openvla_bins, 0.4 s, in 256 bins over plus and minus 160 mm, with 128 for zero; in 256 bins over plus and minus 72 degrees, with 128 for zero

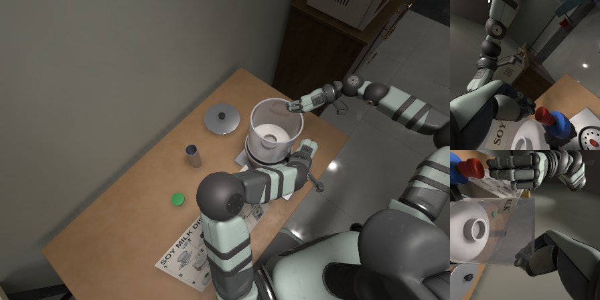R 237 -149 834, -58 -1 81, -72 47 -51, 0, tips 12 31 104, 17 39 104, 3 44 104, -11 50 102. L 286 10 815, 18 13 97, -49 87 -3, 0, tips 12 -35 105, 20 -40 105, 5 -43 105, -8 -34 53. Base. Camera 1030, -3 -41 -91

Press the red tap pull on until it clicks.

128 130 133 128 128 128 0 128 128 128 128 128 128 128 128 128 128 128 128 130 131 135 128 128 128 1 128 128 128 128 128 128 128 128 128 128 128 128 128 128 128
